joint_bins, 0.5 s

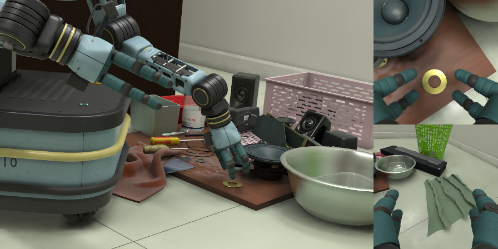R joints -50 -10 57 139 92 -61 18, 280 -398 349, 90 16 -42, 23 -97 12, 112, tips 19 -66 131, 19 66 131, -19 66 131, -19 -66 131. L joints 15 6 -40 69 -5 -62 144, 490 101 53, 39 8 -92, 20 -98 0, 50, tips 19 33 116, 19 -33 116, -19 -33 116, -19 33 116. Torso joints 118. Camera 311 -1367 550, 3 97 -25, 100 -1 8

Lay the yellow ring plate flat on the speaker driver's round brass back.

128 128 128 128 128 128 128 255 128 128 128 128 128 128 128 128 128 128 128 128 141 117 128 83 127 156 130 115 128 128 128 128 128 128 128 128 128 128 128 128 128
